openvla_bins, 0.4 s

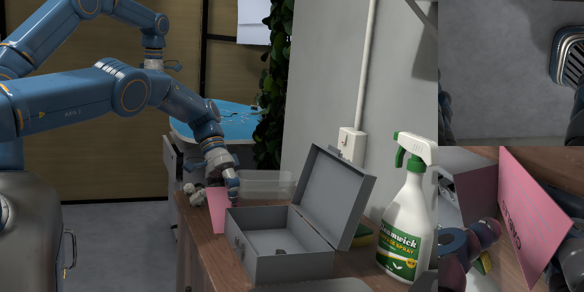R 24 118 1093, 30 89 -35, -26 43 86, 16, tips 0 -20 116, 15 19 118, -15 19 118. L -209 -161 1488, -5 97 26, 24 26 -94, 115, tips 0 72 116, 15 -71 117, -15 -71 117. Camera 449, 5 -97 -26

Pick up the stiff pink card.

128 129 130 128 128 128 0 128 132 128 128 122 130 128 122 130 128 128 128 128 128 128 255 128 128 128 128 128 128 128 128 128
